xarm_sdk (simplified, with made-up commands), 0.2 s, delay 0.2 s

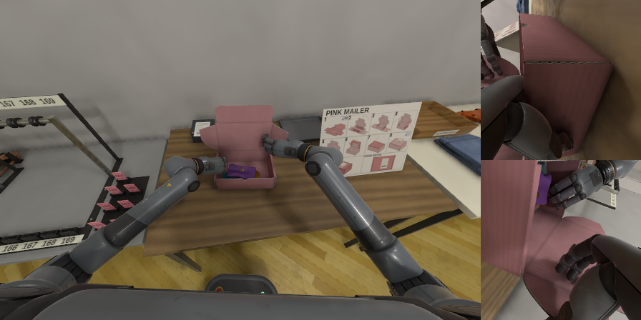R 619 -131 924, 93 11 -35, -12 99 0, 65, tips 16 5 123, 27 86 125, 6 87 125, -16 87 121. L 574 115 815, 71 1 -70, -5 100 -4, 4, tips 17 -36 123, 24 -55 124, 6 -56 123, -13 -56 121. Base. Head 2 49. Camera 125 1 1381, 65 2 -76, 3 -100 0
right.set_servo_cartesian([618.7, -130.9, 924.2, -179.6, 69.6, -172.7])
right.set_gripper_position(572)
right.move_thumb(16.4, 5.2, 123.4)
right.move_index(27.1, 86.0, 125.0)
right.move_middle(5.6, 86.5, 124.8)
right.move_ring(-16.2, 86.7, 120.9)
left.set_servo_cartesian([573.7, 115.2, 814.6, -176.8, 45.3, -175.1])
left.set_gripper_position(31)
left.move_thumb(16.7, -35.5, 122.8)
left.move_index(24.2, -55.0, 123.7)
left.move_middle(5.6, -56.1, 123.3)
left.move_ring(-13.4, -56.3, 120.7)
base.move(0.0, 0.0, 0.0)
head.move(1.8, 49.3)

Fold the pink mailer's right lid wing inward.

right.set_servo_cartesian([588.0, -95.0, 926.3, -179.7, 69.7, -177.8])
right.set_gripper_position(492)
right.move_thumb(17.0, 14.1, 123.9)
right.move_index(27.1, 83.0, 125.0)
right.move_middle(5.6, 83.5, 124.8)
right.move_ring(-16.1, 81.6, 120.9)
left.set_servo_cartesian([574.6, 116.8, 806.4, -176.6, 45.0, -175.0])
left.set_gripper_position(0)
left.move_thumb(24.1, -66.4, 107.6)
left.move_index(23.2, -40.4, 117.1)
left.move_middle(5.6, -49.6, 119.9)
left.move_ring(-12.6, -50.1, 118.2)
base.move(-0.1, 0.0, 0.0)
